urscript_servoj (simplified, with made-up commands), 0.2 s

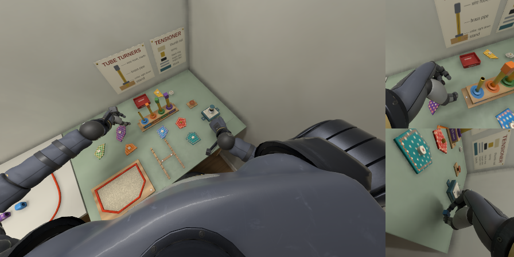R joints -21 33 -27 122 -29 -65 21, 361 -276 834, 16 -55 -82, 96 29 0, 3, tips 15 33 124, 16 58 126, 6 44 67, -9 40 59, -21 40 54. L joints 42 54 -72 106 19 -47 98, 545 202 903, 14 -40 -90, -94 -33 0, 24, tips 15 -20 124, 15 -74 125, 6 -43 74, -10 -40 66, -22 -39 59. Torso joints 809. Base. Camera 108 -21 1499, 41 -14 -90, -33 -94 0
right: servoj([-0.3654, 0.5692, -0.4794, 2.1222, -0.5106, -1.1260, 0.3732])
right: rq_move(248)
right: set_thumb([0.015, 0.033, 0.124])
right: set_index([0.016, 0.058, 0.126])
right: set_middle([0.006, 0.044, 0.067])
right: set_ring([-0.009, 0.040, 0.059])
right: set_little([-0.021, 0.040, 0.054])
left: servoj([0.7317, 0.9427, -1.2624, 1.8416, 0.3394, -0.8222, 1.7182])
left: rq_move(191)
left: set_thumb([0.015, -0.020, 0.124])
left: set_index([0.015, -0.074, 0.125])
left: set_middle([0.006, -0.043, 0.074])
left: set_ring([-0.010, -0.040, 0.066])
left: set_little([-0.022, -0.039, 0.059])
set_torso([0.809])
set_base([0.000, 0.000, 0.0000])

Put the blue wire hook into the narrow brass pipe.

right: servoj([-0.3650, 0.5763, -0.4727, 2.1540, -0.4939, -1.1515, 0.3548])
right: rq_move(255)
right: set_thumb([0.016, 0.040, 0.122])
right: set_index([0.017, 0.051, 0.124])
right: set_middle([0.006, 0.044, 0.065])
right: set_ring([-0.010, 0.041, 0.058])
right: set_little([-0.021, 0.041, 0.053])
left: set_middle([0.006, -0.044, 0.074])
left: set_ring([-0.010, -0.041, 0.065])
set_base([0.000, 0.000, -0.0004])
